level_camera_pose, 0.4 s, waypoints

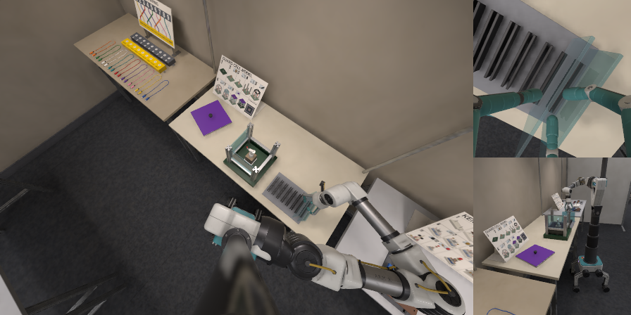R 407 1007 105, 0 100 -1, 76 0 -65, 31, tips 0 -21 200, 19 11 199, -20 12 199. Base. Head 24 69. Camera 1992, -1 93 36, 100 1 0
R602752276500600499576500435031t500500500i500500500m500500500 B500500500 E500500

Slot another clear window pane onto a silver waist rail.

R602754276500600500576500435018t500508500i494497500m505497500
